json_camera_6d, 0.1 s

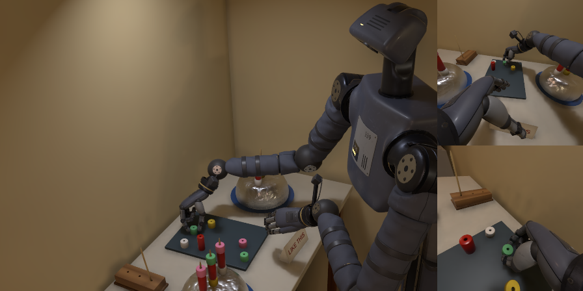R -89 286 1739, 9 99 7, -100 9 0, 12, tips 15 26 124, 16 62 125, 7 44 72, -10 40 64, -21 39 58. L 217 237 1593, 13 33 93, 99 -1 -13, 96, tips 15 12 123, 21 -106 124, 4 -106 125, -13 -107 122, -28 -104 102. Camera 1907, -7 -88 -48
{"right": {"position": [-0.089, 0.286, 1.739], "rotation": [0.005, 0.074, -0.997, -0.996, 0.086, 0.001], "gripper": 0.012, "thumb": [0.015, 0.026, 0.124], "index": [0.016, 0.062, 0.125], "middle": [0.007, 0.044, 0.072], "ring": [-0.010, 0.040, 0.064], "little": [-0.021, 0.039, 0.058]}, "left": {"position": [0.217, 0.237, 1.593], "rotation": [0.031, -0.943, 0.333, 0.992, -0.013, -0.129], "gripper": 0.096, "thumb": [0.015, 0.012, 0.123], "index": [0.021, -0.106, 0.124], "middle": [0.004, -0.106, 0.125], "ring": [-0.013, -0.107, 0.122], "little": [-0.028, -0.104, 0.102]}}

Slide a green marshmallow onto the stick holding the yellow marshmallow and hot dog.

{"right": {"position": [-0.088, 0.255, 1.727], "rotation": [0.006, 0.074, -0.997, -0.996, 0.084, 0.000], "gripper": 0.000, "thumb": [0.015, 0.032, 0.124], "index": [0.016, 0.056, 0.125], "middle": [0.007, 0.044, 0.070], "ring": [-0.010, 0.040, 0.062], "little": [-0.021, 0.039, 0.057]}, "left": {"position": [0.217, 0.236, 1.593], "rotation": [0.031, -0.943, 0.333, 0.992, -0.013, -0.129], "gripper": 0.096, "thumb": [0.015, 0.012, 0.123], "index": [0.021, -0.106, 0.124], "middle": [0.004, -0.106, 0.125], "ring": [-0.013, -0.107, 0.122], "little": [-0.028, -0.104, 0.102]}}
